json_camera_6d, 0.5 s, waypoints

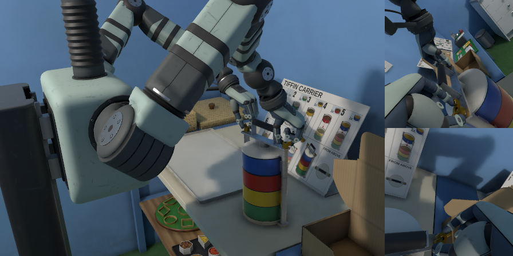R 236 33 982, -7 83 55, 98 16 -12, 9, tips 12 24 105, 13 54 105, 5 37 62, -8 34 56. L 152 -9 1101, 20 97 17, -62 -1 78, 8, tips 12 -25 104, 12 -54 106, 6 -36 63, -8 -34 55. Base. Camera 654, -6 -93 -36
{"right": {"position": [0.236, 0.033, 0.982], "rotation": [0.186, -0.528, 0.829, 0.980, 0.162, -0.117], "gripper": 0.009, "thumb": [0.012, 0.024, 0.105], "index": [0.013, 0.054, 0.105], "middle": [0.005, 0.037, 0.062], "ring": [-0.008, 0.034, 0.056]}, "left": {"position": [0.152, -0.009, 1.101], "rotation": [-0.759, 0.258, -0.598, -0.621, -0.009, 0.784], "gripper": 0.008, "thumb": [0.012, -0.025, 0.104], "index": [0.012, -0.054, 0.106], "middle": [0.006, -0.036, 0.063], "ring": [-0.008, -0.034, 0.055]}, "base": [0.000, 0.000, 0.000]}

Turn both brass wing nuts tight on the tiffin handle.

{"right": {"position": [0.235, 0.020, 0.979], "rotation": [0.298, -0.505, 0.810, 0.952, 0.224, -0.210], "gripper": 0.007, "thumb": [0.014, 0.025, 0.104], "index": [0.012, 0.054, 0.105], "middle": [0.005, 0.037, 0.062], "ring": [-0.008, 0.033, 0.056]}, "left": {"position": [0.152, -0.021, 1.096], "rotation": [-0.826, 0.251, -0.506, -0.531, -0.040, 0.847], "gripper": 0.007, "thumb": [0.011, -0.025, 0.104], "index": [0.013, -0.054, 0.105], "middle": [0.006, -0.036, 0.063], "ring": [-0.008, -0.034, 0.056]}, "base": [0.000, 0.000, 0.000]}
